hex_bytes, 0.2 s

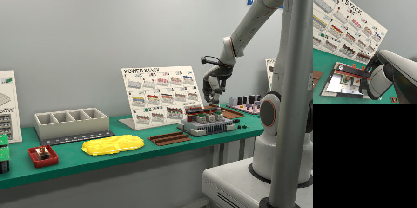R 250 274 1227, 0 100 1, -20 -1 98, 6, tips 24 47 155, 25 87 157, 9 62 105, -14 57 94, -30 55 85. Base. Camera 398, 0 22 97, 100 -2 0

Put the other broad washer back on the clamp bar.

6E18057F9804807736F55800800800800800800800800800800800800800800800800800800
